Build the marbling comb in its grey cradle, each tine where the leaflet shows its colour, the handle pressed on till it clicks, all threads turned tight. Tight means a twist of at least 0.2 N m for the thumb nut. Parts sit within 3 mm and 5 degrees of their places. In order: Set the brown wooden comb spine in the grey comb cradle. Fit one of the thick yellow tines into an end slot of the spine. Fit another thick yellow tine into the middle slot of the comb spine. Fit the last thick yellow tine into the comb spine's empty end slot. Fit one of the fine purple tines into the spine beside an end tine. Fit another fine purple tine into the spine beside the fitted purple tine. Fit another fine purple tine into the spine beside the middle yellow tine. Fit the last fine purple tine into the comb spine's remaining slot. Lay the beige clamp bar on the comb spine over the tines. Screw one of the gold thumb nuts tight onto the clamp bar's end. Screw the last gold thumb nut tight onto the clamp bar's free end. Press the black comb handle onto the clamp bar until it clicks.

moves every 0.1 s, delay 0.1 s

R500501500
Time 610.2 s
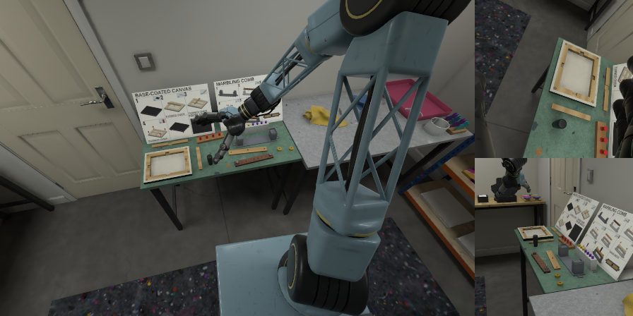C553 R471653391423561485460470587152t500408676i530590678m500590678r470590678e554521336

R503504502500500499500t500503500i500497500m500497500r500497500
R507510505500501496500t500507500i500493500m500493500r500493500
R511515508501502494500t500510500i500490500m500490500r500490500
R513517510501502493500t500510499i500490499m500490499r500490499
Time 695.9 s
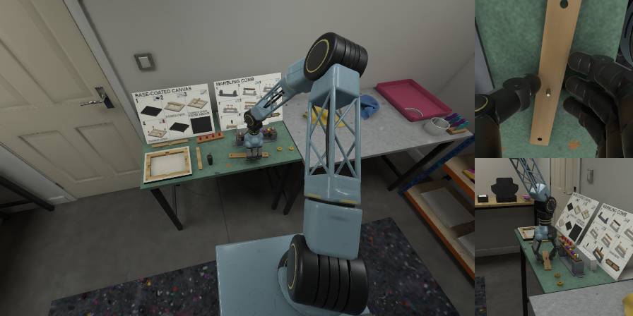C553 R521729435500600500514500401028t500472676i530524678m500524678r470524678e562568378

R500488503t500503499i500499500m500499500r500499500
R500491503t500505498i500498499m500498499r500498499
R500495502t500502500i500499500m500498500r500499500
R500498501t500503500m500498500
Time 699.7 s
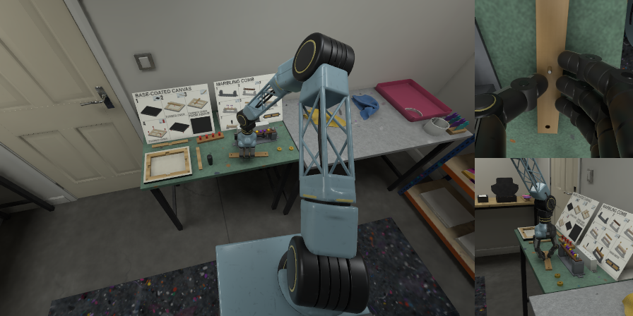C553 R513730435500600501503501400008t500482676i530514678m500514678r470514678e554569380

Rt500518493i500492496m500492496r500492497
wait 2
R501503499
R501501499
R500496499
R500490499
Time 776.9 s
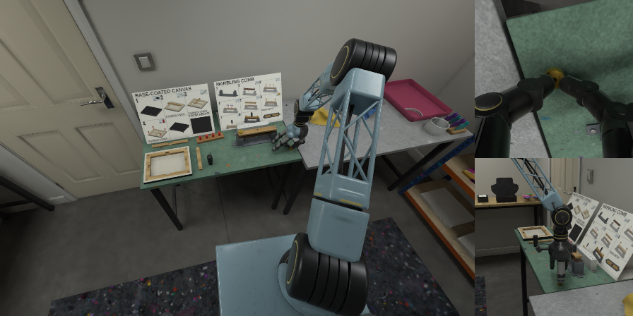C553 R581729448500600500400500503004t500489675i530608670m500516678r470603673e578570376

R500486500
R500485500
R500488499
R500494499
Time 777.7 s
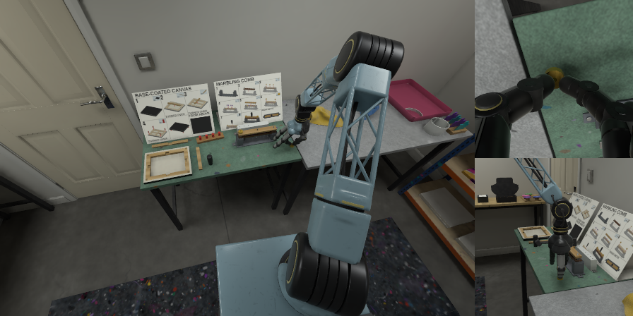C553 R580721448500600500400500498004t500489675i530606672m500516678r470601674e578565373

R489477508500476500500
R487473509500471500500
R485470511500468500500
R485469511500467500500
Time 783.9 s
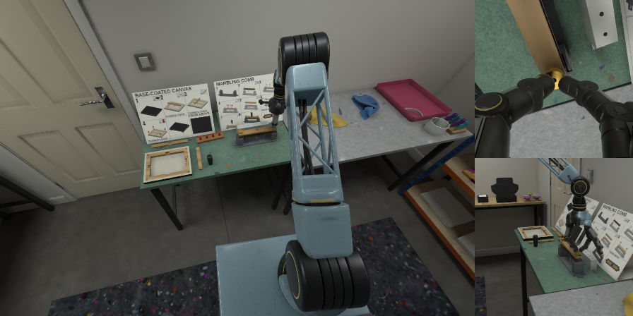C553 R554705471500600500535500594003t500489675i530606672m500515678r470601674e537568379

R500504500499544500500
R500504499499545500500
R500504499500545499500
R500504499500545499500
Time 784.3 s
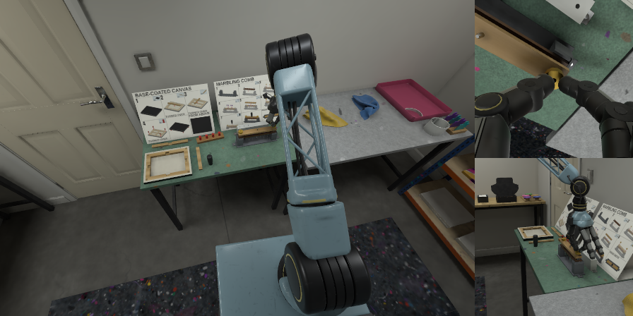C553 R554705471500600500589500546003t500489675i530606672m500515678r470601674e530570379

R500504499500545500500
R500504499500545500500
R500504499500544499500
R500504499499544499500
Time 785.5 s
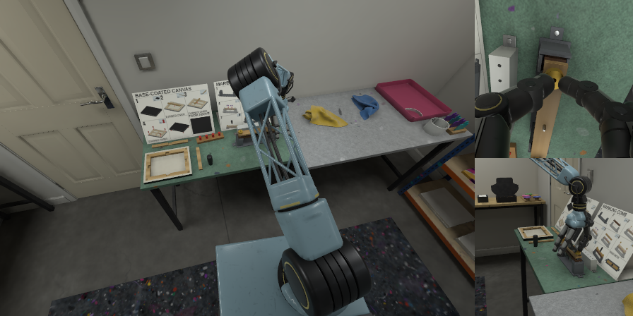C553 R554705471500600500521500402003t500489675i530606672m500515678r470601674e510580380

hold
hold
R500504499500499500500i500503498
R500504500500494500500t500500499i500505496m500497498r500506496
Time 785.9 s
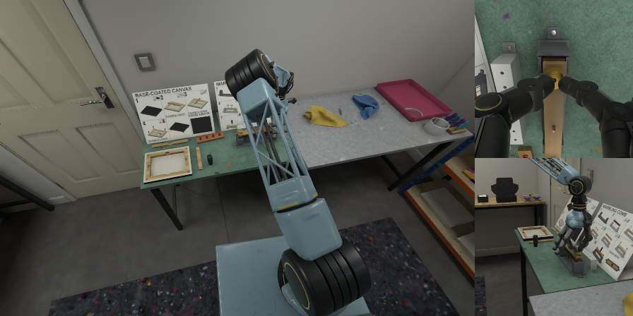C553 R554705471500600500518500402003t500489675i530606672m500515678r470601674e509580380

R500504500500480500500t500490501i500514490m500505500r500516489
R500504500499465500500t500484501m500510501r500517488
R500503500499458500500t500482501m500511501r500516489
R499503500500456500500t500483502i500505496r500512491
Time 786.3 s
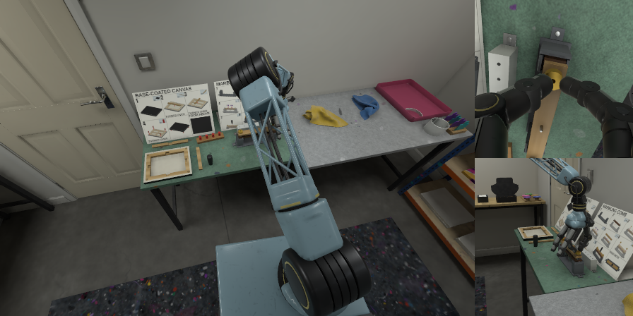C553 R554705471501600500557499418021t500479675i530617664m500523678r470618663e513578380

R500503500500456500500t500489501i500505496
R501500500500456501500t500497500i500505496m500501500
R501501500500457501500t500501500
R500501500500457500500i500505496
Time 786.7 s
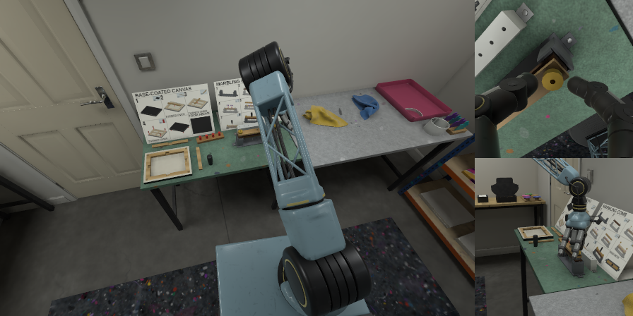C553 R554706471500600500593500462033t500469676i530620661m500526678r470624658e521574380

R499501500500457500500t500502500i500504496
R499501500500457500500e514493499
R501501500500457500500
R500501499500457501500
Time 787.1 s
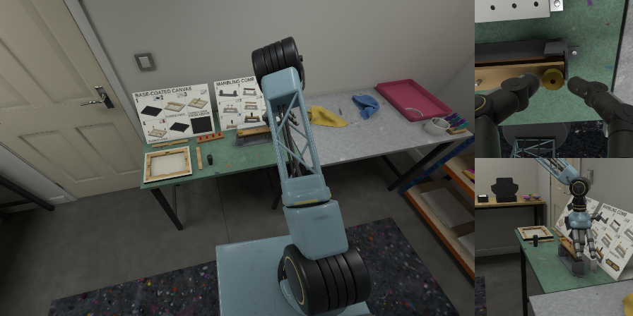C553 R554706471501600500597499526031t500471676i530624657m500526678r470623658e527571380

R500500500500458501500
R501501500500458500500
R500501500500457500500
R500501500499457500500
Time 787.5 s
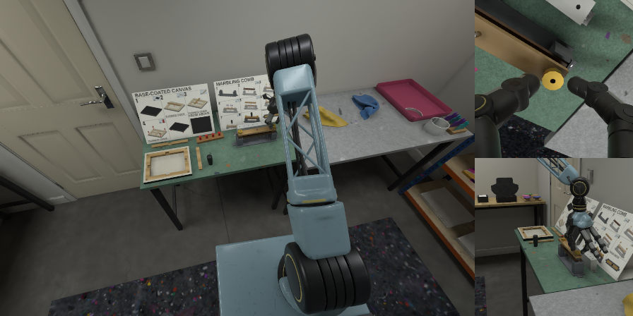C553 R554706471501600500556499583031t500472676i530625657m500526678r470623658e536569379

R500501500499457500500
R499501500500457501500
R500501500500457501500
R501501500500457500500
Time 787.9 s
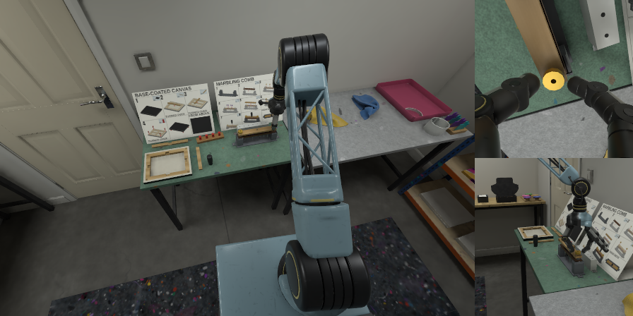C553 R554706471500600500503500600031t500472676i530625657m500526678r470623658e544568379

R500502500500458500500
R499501500500458500500
R500501500500457500500
R500501500500457500500
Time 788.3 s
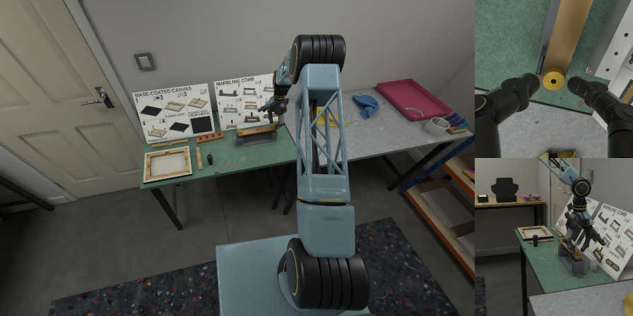C553 R554706471501600500436500577031t500472676i530625657m500526678r470623658e551567379

R500501499500457501500
R500501499500457501500
R501501500500457500500
R500502500500457500500e514501499
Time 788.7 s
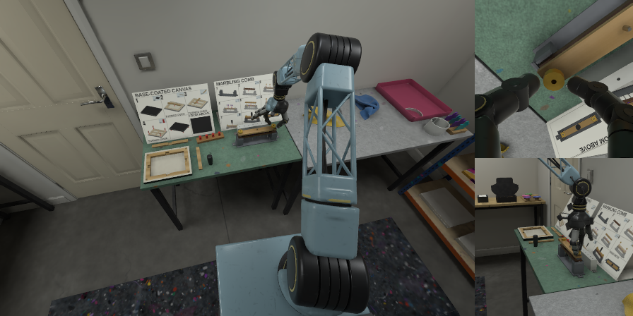C553 R554706471500600500405500530031t500472676i530625657m500526678r470623658e560568379

R500501500500458500500
R500501500500458500500
R500501500500457500500
R500501500499457500500
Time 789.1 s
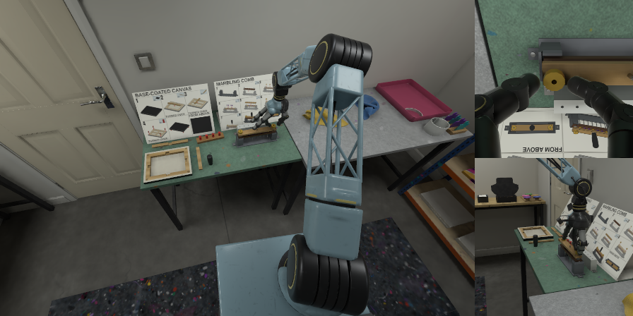C553 R554706471500600500405501468031t500472676i530625657m500526678r470623658e566570378

R500501500499457500500
R501502500500457500500t500502500m500499500
R501502499500457501500t500505500m500495500
R500501499500457501500
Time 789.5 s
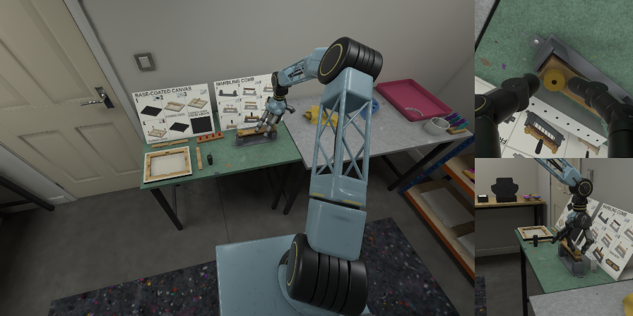C553 R554707471501600500444500417030t500472676i530625657m500526678r470623658e574572378

R500501500500458500500t500505500m500495500
R499501500500460500500t500505500m500495500
R500501500500475500500t500505500m500495500
R501501500500491500500t500502499i500498502m500496498r500500499
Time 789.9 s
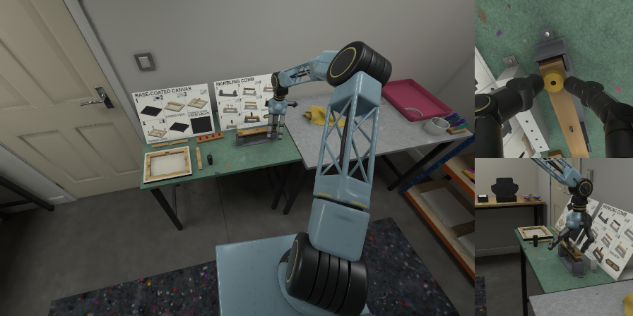C553 R554706471501600500500500400020t500477676i530625657m500521678r470623658e580575378

Rt500502499i500494505m500495498r500497503
Rt500505498i500493506m500493497r500495504
R500501500500504500500i500492506m500494499r500495504
R499501500500519500500i500492506r500496503
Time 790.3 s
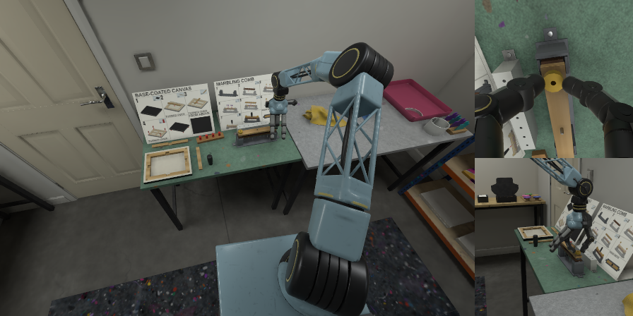C553 R554706471501600500503500400018t500478676i530619661m500519677r470619662e580575378

R499502500500535500500i500492506r500494504
R499502500501542500500i500492505m500494498r500495504
R499502500500544500500i500492505r500495504
R499502500500544500500
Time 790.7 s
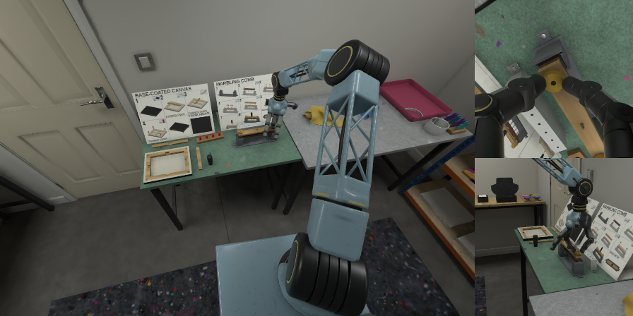C553 R554706471501600500455500411017t500479675i530609668m500519678r470613667e574572378

R499502501500544500500r500501499
R500502501500544500500
R500502501500544500500
R500502500500544499500
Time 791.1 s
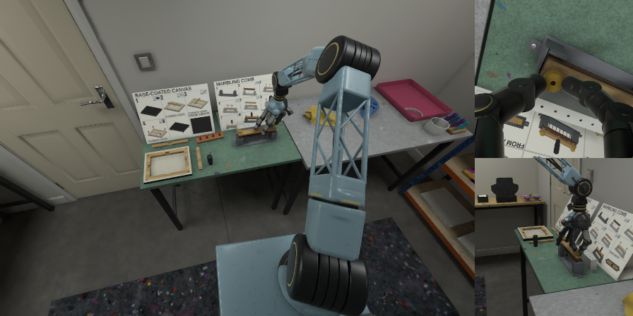C553 R554706471500600500406500465016t500479675i530606671m500519678r470610669e566570379

R500502500500544499500
R500502501500544500500
R501502501500544500500
R501502500500544500500
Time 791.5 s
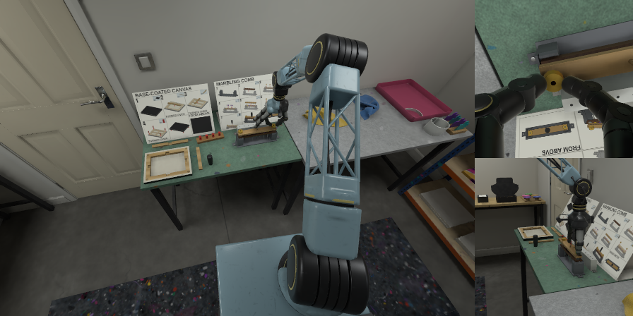C553 R554706471500600500402500522016t500480675i530606671m500519678r470610669e558568379

R500502500500544500500
R500502501500543499500
R501503500500543499500
R500503500500544500500t500502500
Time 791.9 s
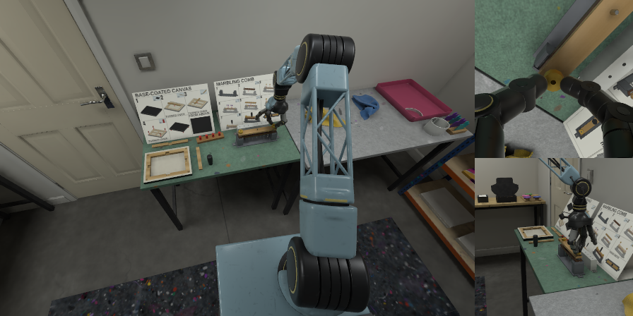C553 R554706471501600500442500581013t500481675i530606671m500517677r470610669e550567379

R500503499500544500500
R501503499500544500500
R500503499500544500500
R500504499500544500500
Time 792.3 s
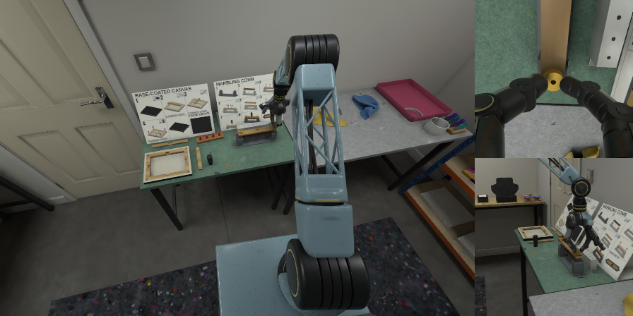C553 R554706471500600501504499600012t500481675i530606671m500517677r470610669e543568379

R500504499499544500500
R500504499499543500500
R500504499500543499500
R500504499500544499500
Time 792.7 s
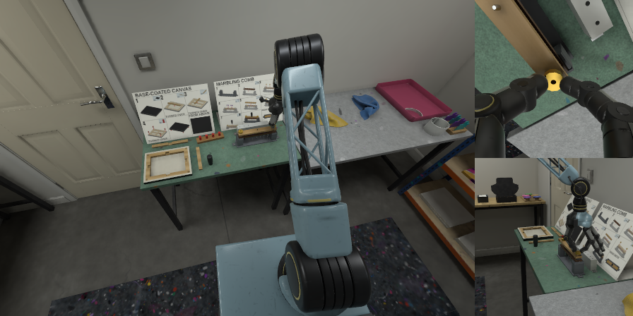C553 R554706471500600500557500582012t500481675i530606671m500517677r470610669e535569380

R500504499500544500500
R500504498499544500500
R500504498499544500500
R499504499500544500500
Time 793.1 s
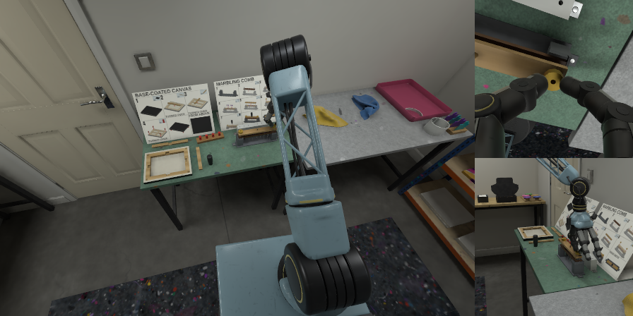C553 R554706471500600500595500531012t500481675i530606671m500517677r470610669e527572380

R499504499500544500500
R499504499500544500500
R499504499500543500500e479509500
R499504499499543500500
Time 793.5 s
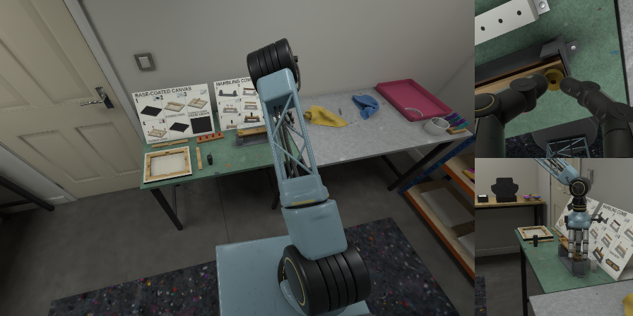C553 R554706471500600500594500466012t500481675i530606671m500517677r470610669e519575380

R499504499499544500500
R499504499500544500500
R499504499500544500500
R499504500500544500500
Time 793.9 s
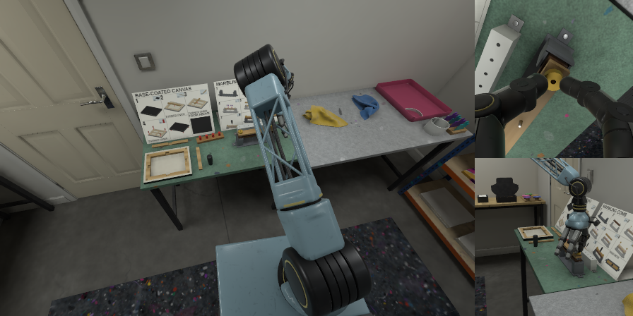C553 R554706471500600500554500416012t500481675i530606671m500517677r470610669e513579380

R499504500499541500500
R499504499499525500500
R499504500500509499500
hold
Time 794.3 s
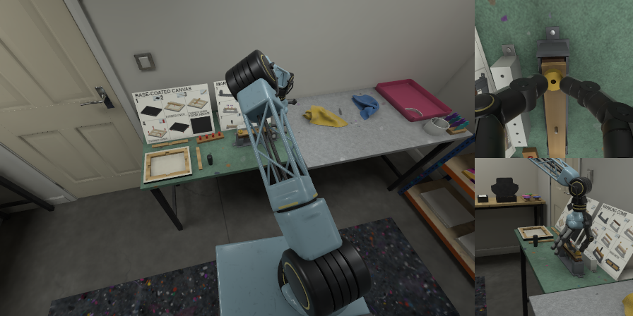C553 R554706471500600500510500400012t500481675i530606671m500517677r470610669e509581380

hold
R500504499500498501500m500498500r500503498
R500504499500493501500t500501500m500499500r500501499
R500504500499479500500t500499500m500501500r500501500
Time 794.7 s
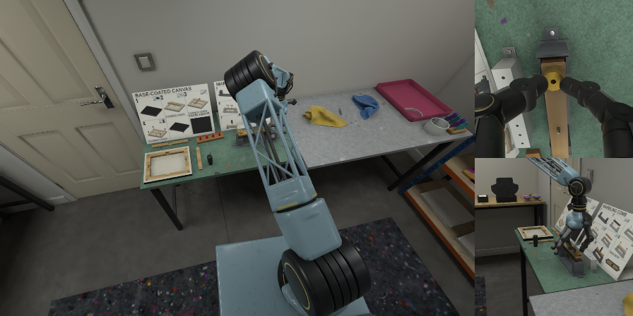C553 R554706471500600501511501401012t500481675i530606671m500517677r470610669e509581380

R500504500499464500500
R500504500500456500500t500498500m500502500r500499501e512491500
R500504499500455500500r500499501
R499504499500455500500t500496500m500504500
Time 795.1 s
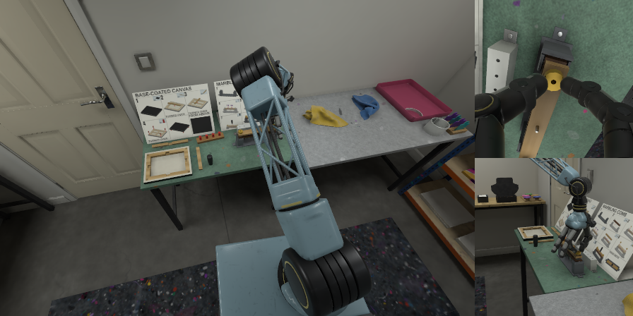C553 R554706471501600500558500418015t500480675i530606671m500518677r470610669e514578380

R500503499500455500500t500492500i500506496m500508501r500505497
R500503499499454501500t500490501i500512492m500510502r500507494
R500502500499455501500t500491501i500513491r500507495
R500501501500456500500t500496501i500511492m500502501r500511491
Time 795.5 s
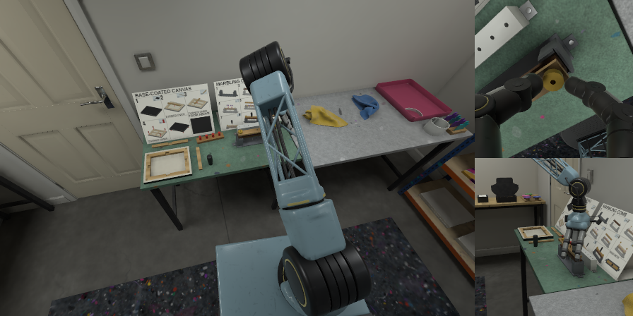C553 R554707471500600500598500479032t500471676i530615664m500527678r470615665e522574380

R500500500500456500500t500500501i500508493m500499500r500509493
R500500499500456500500t500502500i500506495r500506495
R500501500500457501500r500505496
R500501500500457501500
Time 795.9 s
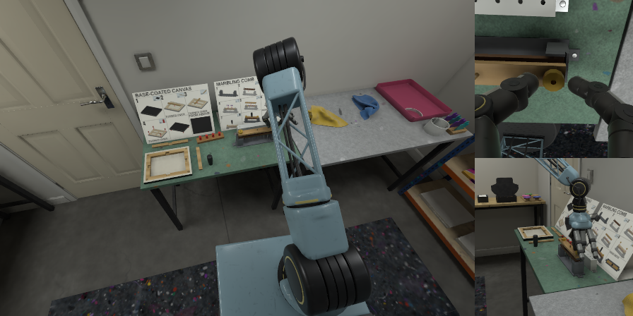C553 R554707471501600500593499536032t500471676i530623658m500527678r470623659e529571380

R500501500500457500500
R500501500500456500500e514495499
R500501500500456500500r500502498
R500501500500457500500
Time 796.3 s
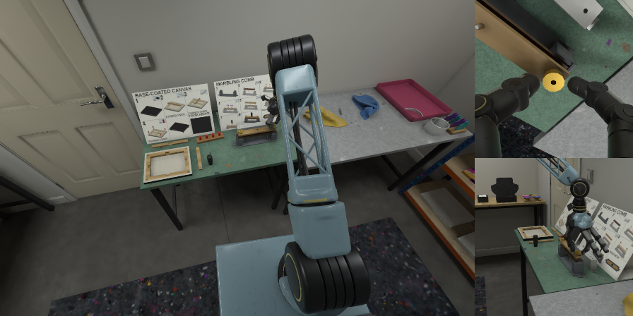C553 R554707471501600500553499585032t500471676i530624657m500526678r470623659e536569380

R500501500499457500500
R500500500499457501500
R500500500500457501500r500503497
R501500500500457500500
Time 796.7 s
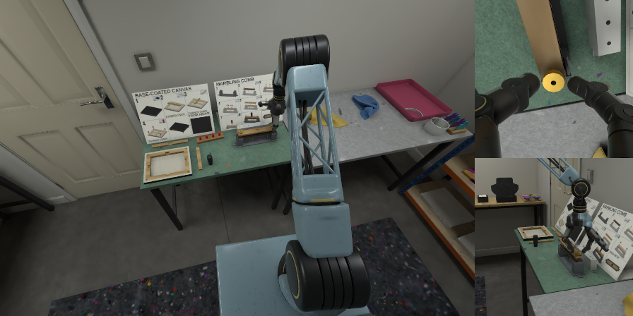C553 R554707471500600500483500598032t500471676i530624657m500526678r470623659e544568380

R500501500500456500500
R499502500500456500500
R500501500500457500500
R500500500500457501500
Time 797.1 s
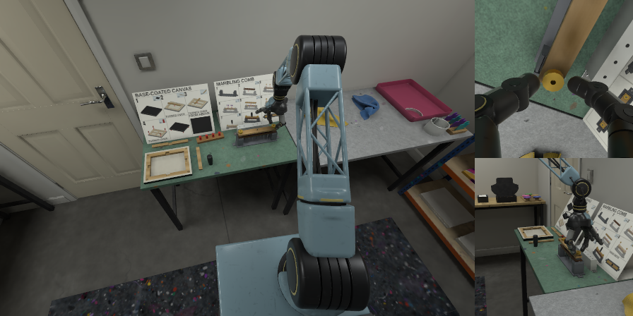C553 R554707471501600500432500573032t500471676i530624657m500526678r470622659e552568379

R500501500500457501500
R501502500500457500500
R500501500500457500500
R499501500500456500500
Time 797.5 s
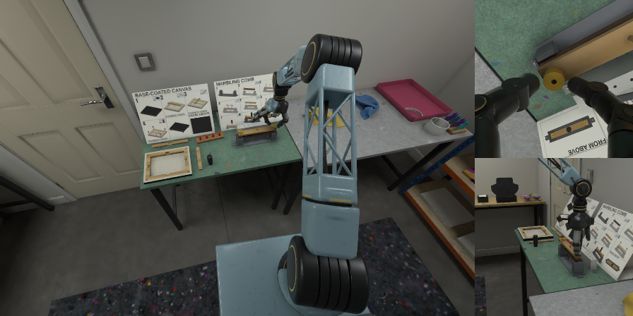C553 R553707471500600500402500517032t500471676i530624657m500526678r470622659e560569379

R500501500500456500500
R501501499500457500500
R500501499499457500500
R500501500499457500500
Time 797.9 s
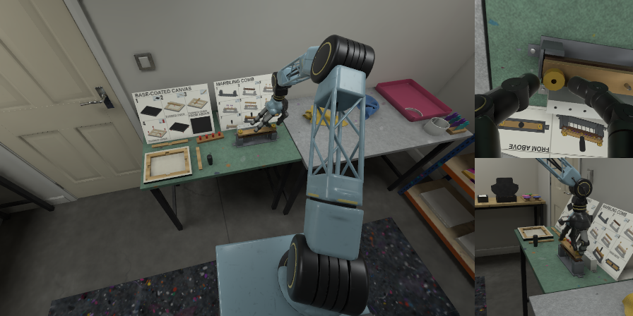C553 R554707471501600500411501454032t500471676i530624657m500526678r470622659e568571379

R500501501500457501500t500502500m500498500r500502498
R500501500500457501500t500505500m500495500
R500501499500456500500t500505500
R500502500500456500500t500505500m500495500
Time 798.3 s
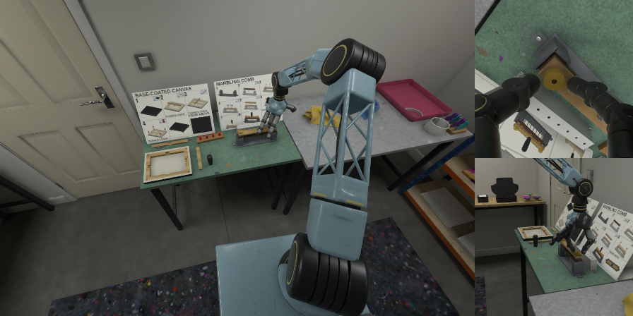C553 R554707471500600500457500410026t500474676i530624657m500524678r470622660e576574378

R500501500500460500500t500505500m500495500
R501501500500475500500t500501500m500499500
R500501500t500503499i500497503m500495498r500502498
Ri500493506m500495498r500498502
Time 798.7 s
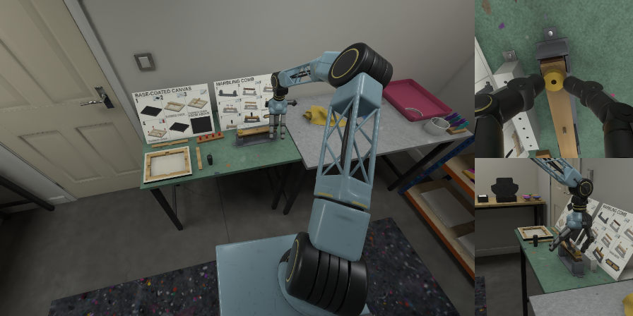C553 R554707471501600500503500400020t500477676i530624657m500521678r470621660e580576378

Rt500504499i500493506m500493498r500496503
R500501500500503501500t500504499i500492506r500495504
R500501500500518500500i500492506
R500501500500535500500i500492506r500495504
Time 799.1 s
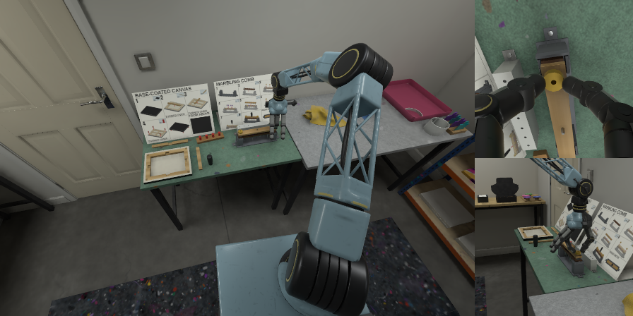C553 R554707471500600500498500400018t500478676i530616664m500520678r470617664e579575378

R499501500500543500500i500492505
R499502500500544500500i500495503r500498502
R500502500500544500500
R500502500500544499500i500498501r500501499
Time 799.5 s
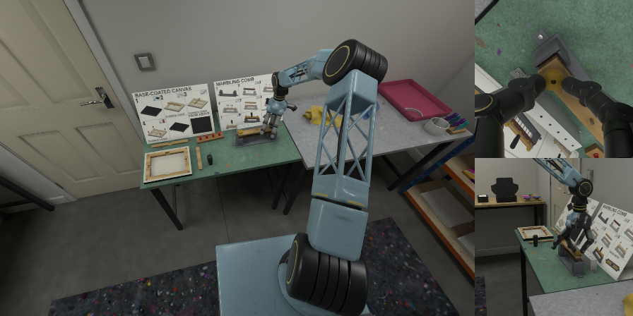C553 R553707471500600500434500425016t500479676i530607670m500519678r470612667e572572378

R500502500500544499500
R500502500500543500500
R500502500500543500500
R500502500500544500500
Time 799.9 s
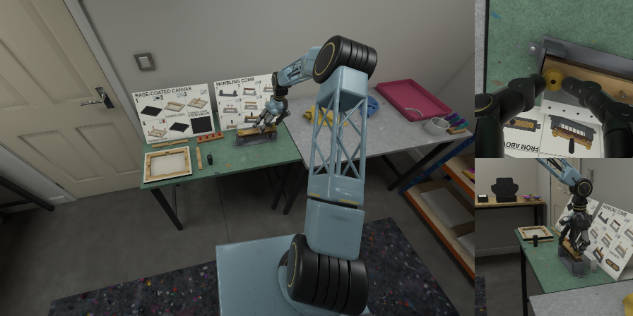C553 R554707471500600500404500472016t500479676i530606670m500519678r470610669e565570379

R499502500500544499500
R500502500500544500500
R500502500500544500500
R500502500500544500500
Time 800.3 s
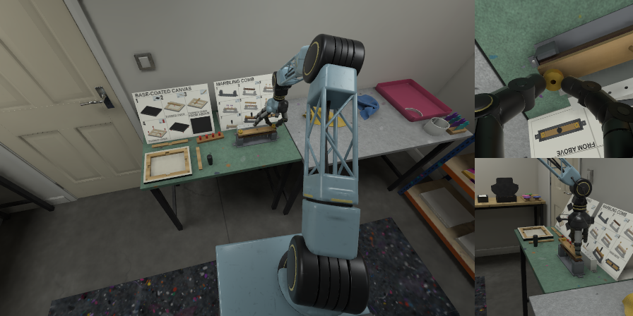C553 R554707471500600500407500537016t500479676i530606670m500519678r470610669e557568379

R500502500500544500500
R500502500500543500500
R500502500500543499500
R499502500500544499500
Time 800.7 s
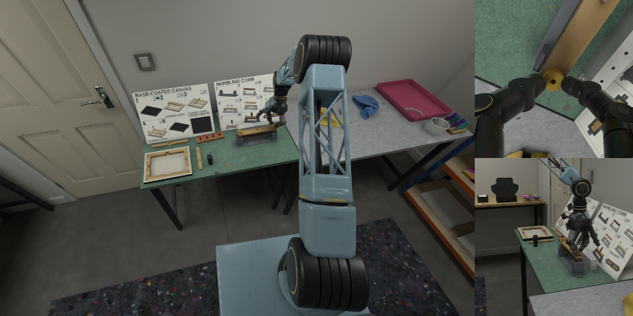C553 R554707471500600500449500586016t500479676i530606670m500519678r470610669e548568380

R500503500500544500500
R500503500500544500500
R500502500500544500500
R500502500500543500500
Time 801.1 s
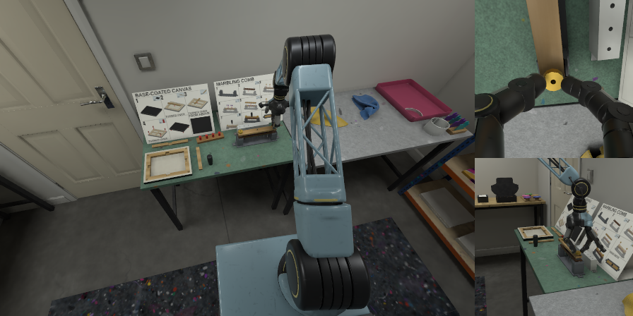C553 R554707471500600500512500599016t500479676i530606670m500518678r470610669e540569380

R500503500500543500500
R500503500500544500500e477504500
R500503500500544500500
R499503499500544500500
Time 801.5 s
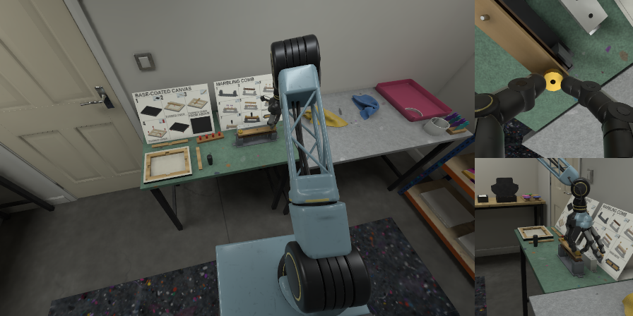C553 R554707471500600500570500572016t500479676i530606670m500518678r470610669e532570380

R500503499500544499500
R499503500500543499500
R499503500500543500500
R500503499500544500500
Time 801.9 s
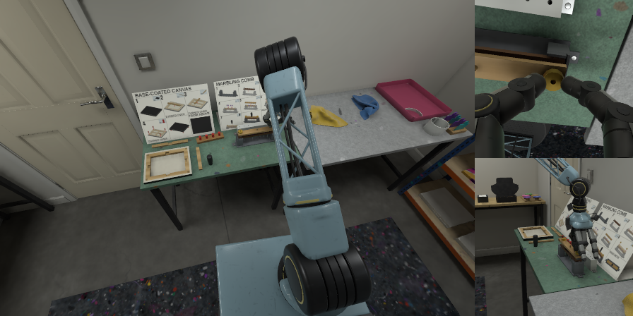C553 R554707471500600500600500507016t500479676i530606670m500519678r470610669e524573380

R500503499500544500500
R499503499500544500500
R499503499499544500500
R500503500499544500500
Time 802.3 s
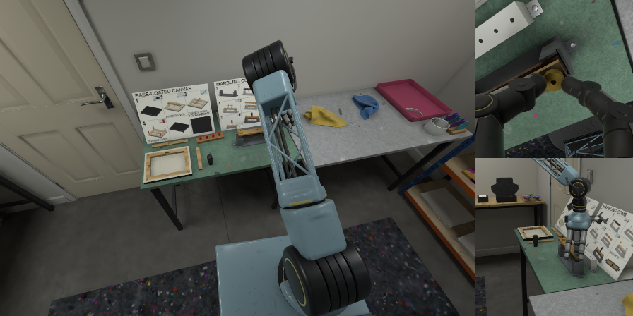C553 R554706471500600500587500451016t500479676i530606670m500519678r470610669e518576380

R499503500500543500500
R499503499500543500500
R499503499500544499500
R500503500500541499500e483512500
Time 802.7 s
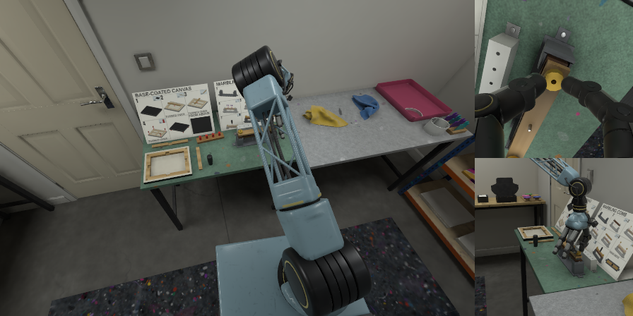C553 R554706471500600500540500408016t500479676i530606670m500519678r470610669e511580380

R500503500500526500500
R500503500
hold
hold
